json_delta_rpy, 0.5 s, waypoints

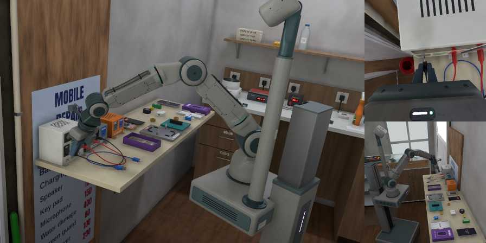R 490 533 959, 39 15 -91, 34 -94 -1, 11. Camera -595 1189 1548, 62 -71 -33, -72 -68 12

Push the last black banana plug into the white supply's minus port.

{"arm": {"position": {"x": 17.5, "y": 7.0, "z": -0.4}, "rotation": {"roll": 0.1, "pitch": -0.2, "yaw": 0.1}, "grip": 0.00}}
